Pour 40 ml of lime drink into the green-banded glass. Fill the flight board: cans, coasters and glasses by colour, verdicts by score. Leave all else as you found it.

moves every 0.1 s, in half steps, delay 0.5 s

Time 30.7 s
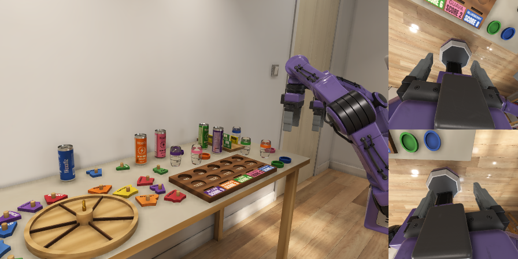C514 R646577558500600500556500583094e721549583 L594564500500600500555500583094e601533420

hold
R500498500 L500496500
R500490500e500490500 L500490500e500490500
R500478500e500478500 L500478500e500478500
R500466500e500466500 L500466500e498466499
R500456500e500456500 L501456498e500456500
R500444500e499448497 L500446500e502448501
R500436500e501442496 L500438500e503444502
R501436498e501440496 L500436500e503444502
R501442498e501444498 L500442500e502444501
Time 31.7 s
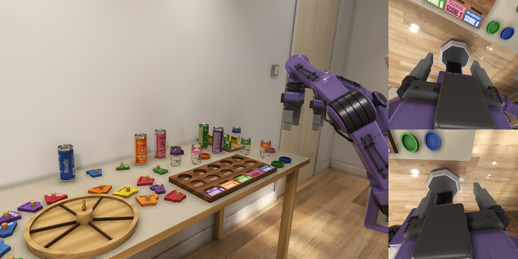C514 R646576558500600500556500583094e721548583 L594562500500600500555500583094e601532420

R500446500e500446500 L500446500e500446500
R500448500e500448500 L500448500e500446500
R500450500e500448500 L500448500e500448500
R500448500e500448500 L500446500e500448500
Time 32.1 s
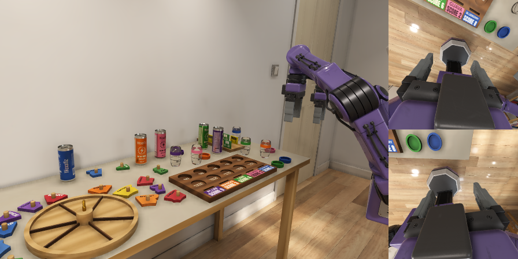C514 R646567558500600500556500583094e721539582 L594554500500600500556500583094e601524420

R500448500e500448500 L500448500e500448500
R500446500e500448500 L500446500e500448500
R500448500e500448500 L500450500e500448500
R500450500e499450502 L500450500e498448499
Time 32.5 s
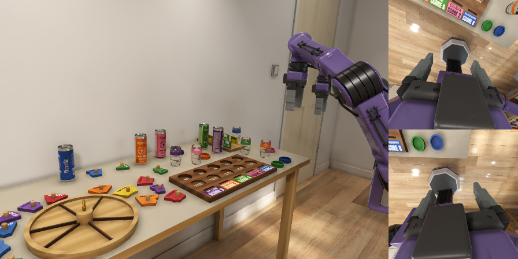C514 R646557558500600500556500583094e721530582 L594544500500600500555500583094e602515420

R500448500e500448500 L501450498e498448499
R500446500e500446500 L500446500e500446500
R501444498e500446500 L500446500e500446500
R501446498e500446500 L500446500e500446500
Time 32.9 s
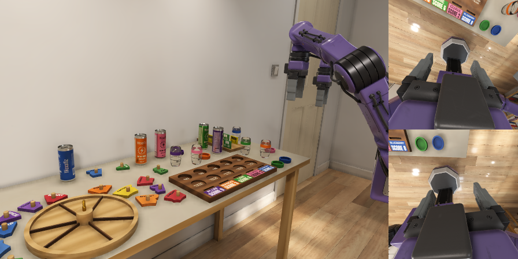C514 R646549558500600500556500583094e721521582 L594535500500600500555500583094e602506420

R500446500e500446500 L500446500e500446500
R500446500e500446500 L500446500e500446500
R500448500e500446500 L500446500e500446500
R500446500e500446500 L501446498e500446500
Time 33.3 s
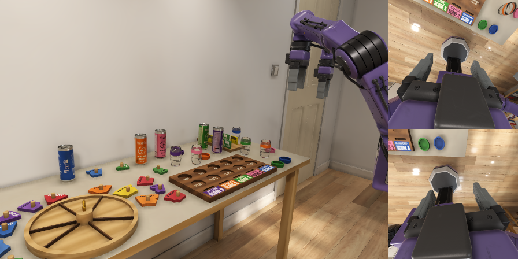C514 R646540558500600500556500583094e721512582 L594526500500600500556500583094e602497420

R500446500e500446500 L501446498e500446500
R500450500e499448502 L500450500e498448499
R500460500e501454506 L500458500e495450497
R500472500e501466506 L500472500e495462497
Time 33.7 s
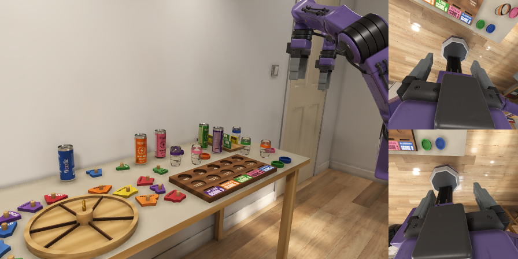C514 R646530558500600500556500583094e721503582 L594517500500600500555500583094e602488420

R500484500 L500484500e497478498
R500492500
hold
hold
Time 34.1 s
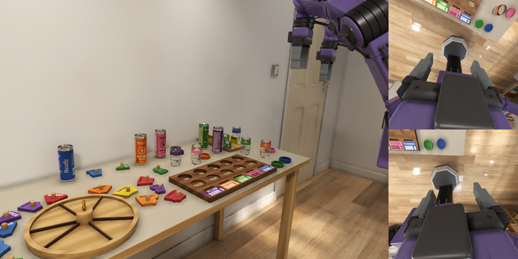C514 R646521558500600500556500583094e721494582 L594508500500600500555500583094e602479420

B500500503
B500500514
B500500526
B500500531
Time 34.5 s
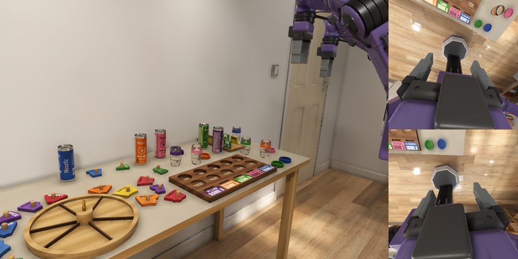C514 R646518558500600500556500583094e722490583 L594505500500600500555500583094e601474420

B500500521
B506500507
B519500499
B536500498
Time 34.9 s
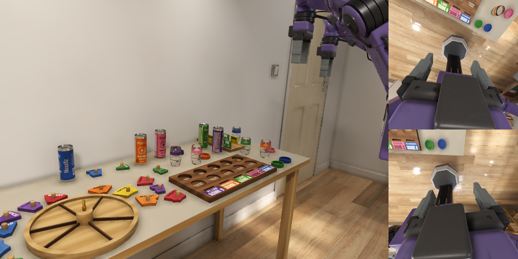C514 R645518558500600500555500584094e720489583 L594505499500600500554500584094e602474418

B548500499
B553500499
B549500500
B539500500
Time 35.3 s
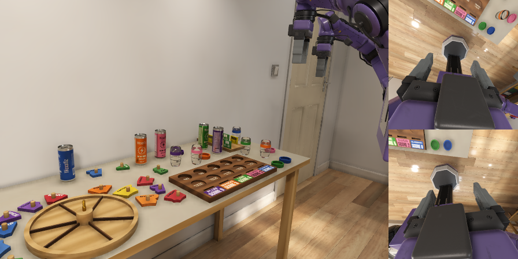C514 R638518554500600500549500587094e712489585 L591504492500600500549500587094e604474413

B522500500
B507500502
B499500510
B499500523
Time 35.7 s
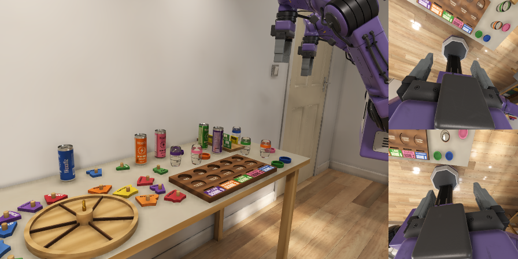C514 R623518564500600500550500587094e697489594 L575505502500600500549500587094e588474422

L498500496 B500500536
R491502499 B500500547
B500500556
B500500565
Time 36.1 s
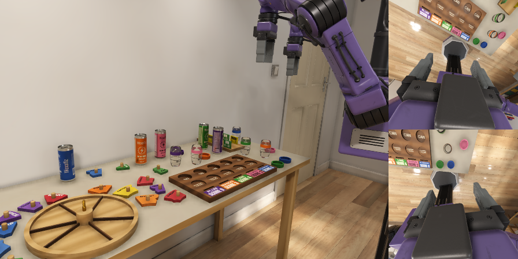C514 R613518570500600500550500587094e687489599 L565505508500600500549500587094e579474428

B500500572
L502498497 B500500577
R498500499 B500500580
B500500581
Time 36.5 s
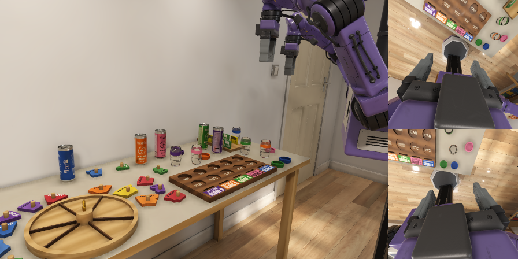C514 R606518564500600500541500591094e677489600 L564505497500600500541500591094e584474419

B500500581
B500500578
B500500574
B500500568
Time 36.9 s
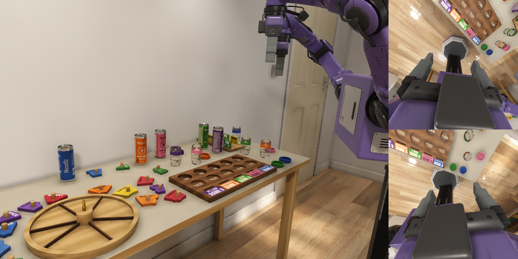C514 R590518549500600500522500597094e652489599 L563504476500600500522500598094e598474404

B500500560
B500500551
R501500503 B500500540
L501500503 B500500529
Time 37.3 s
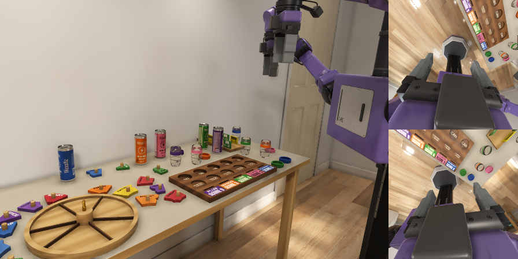C514 R577518531500600500502500600094e624489592 L565504454500600500502500600094e617474389

B500500517
R499500504 L499500504
hold
R501500503
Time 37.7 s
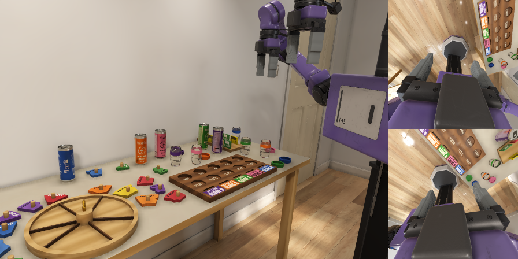C514 R568518511500600500481500598094e604489582 L572504433500600500481500598094e634474381

hold
hold
hold
hold
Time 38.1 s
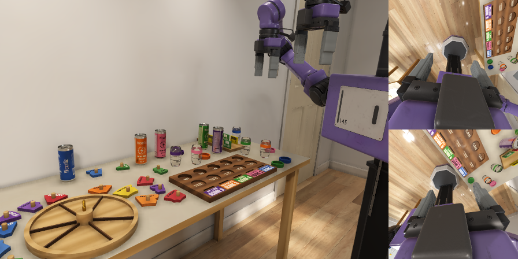C514 R566518505500600500475500597094e598489578 L575504428500600500475500597094e639474379

R492514523501482498481
R482530548505460496500
R471548575508440496500
R466556590509428494500
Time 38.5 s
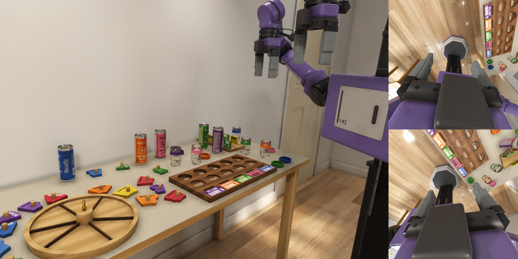C514 R566518506500600500476500597094e599489579 L575504428500600500475500597094e639474380

R463560598510422492500
R463562601510420492500
R462562600512420493500
R460562601512420493500
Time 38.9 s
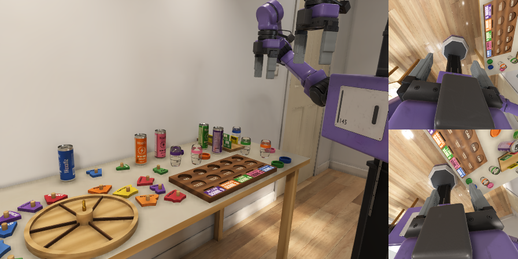C514 R565520509501600501467500595075e598492580 L575504428500600500476500597094e639474380

R459562600512420496500e524556536
R459562600512420496500e528554533
R459562600511418498500
R459562600513418499500
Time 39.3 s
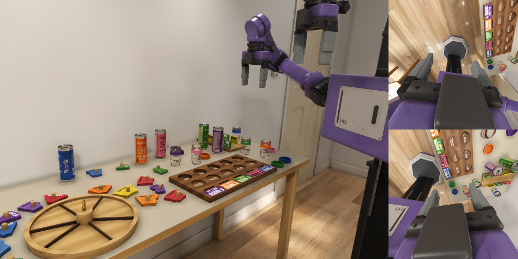C514 R559529524503600506431497572075e599503588 L575504428500600500476500597094e639474380

R458562602512418501500
R456562601513420502500
R456562601512420503500
R455560598513420506500
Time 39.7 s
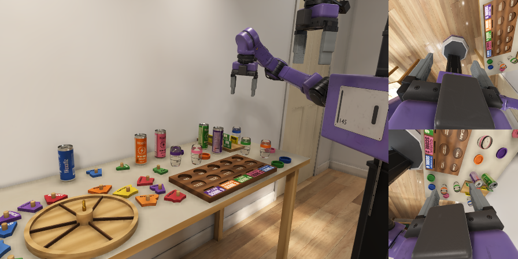C514 R552540541501599514406497533075e602513595 L575504428500600500476500597094e639474380

R455560598512418508500
R454560597512418508500
R454560597510418510500
R452560596510418510500
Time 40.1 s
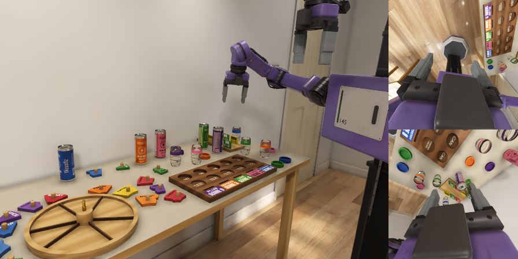C514 R545551558494598518401497485075e608525600 L575504428500600500475500597094e639474380

R453560594509418511500
R453562594509420511500
R456562591509422511500
R459562586509428511500
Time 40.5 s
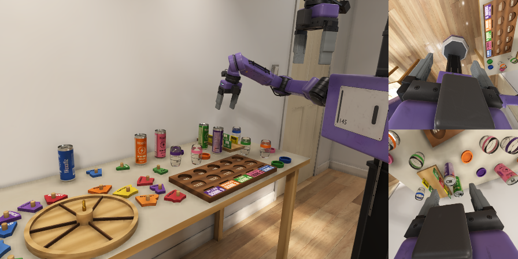C514 R538561574482597519419497442075e617534603 L575504428500600500475500597094e639474380

R470558562506446509500
R481552538504468505500
R492534516502486504500
hold
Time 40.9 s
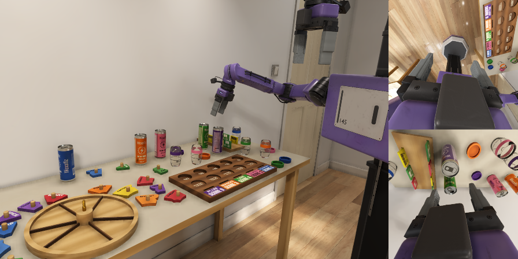C514 R530571590470595512455497411075e625543604 L575504428500600500475500597094e639474380

hold
hold
R500500500
hold
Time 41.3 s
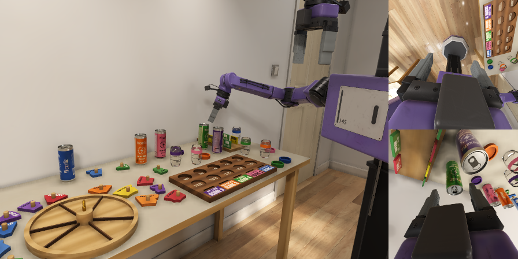C514 R525582602464593504487499401075e627547604 L575504428500600500475500597094e639474380

R492510497500502500500
R481530497500508500500
R469548496500512500500
R463560497500512500500
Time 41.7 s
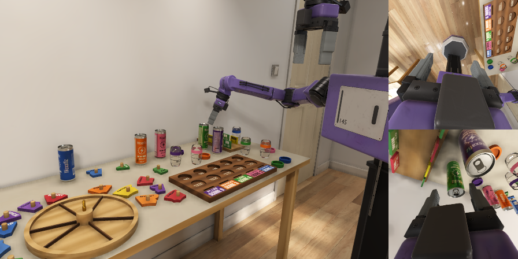C514 R525584602463593504490500401075e628548604 L575504428500600500475500597094e639474380

R462564499500508500500
R464564503
R468558505
R475548505
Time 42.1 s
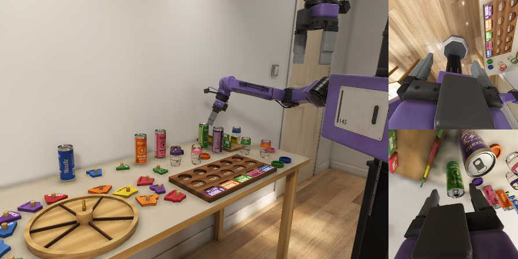C514 R524586602463593505488500401075e627547604 L575504428500600500475500597094e639474380

R483534503
R492518502
hold
hold
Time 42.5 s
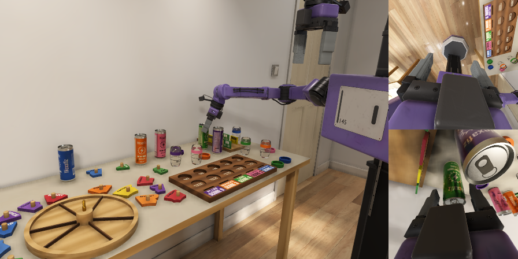C514 R517596602464593506483500402075e621542604 L575504428500600500476500597094e639474380

hold
R500500500500500500494
hold
R500500500500500500494
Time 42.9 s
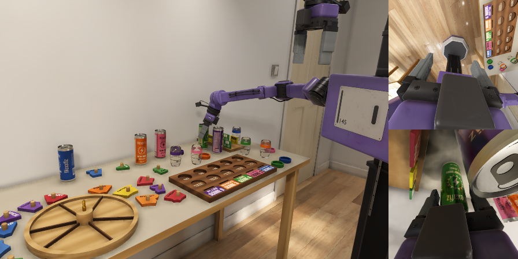C514 R514603603463593507483500402075e617538603 L575504428500600500475500597094e639474380

hold
R500498500500500500494
hold
R500498500500500500494
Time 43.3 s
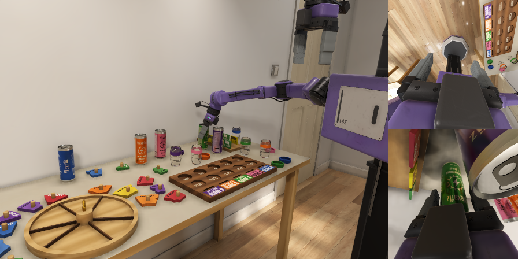C514 R514603603463593507483500402069e617538603 L575504428500600500475500597094e639474380

hold
hold
hold
R500490500500500500494
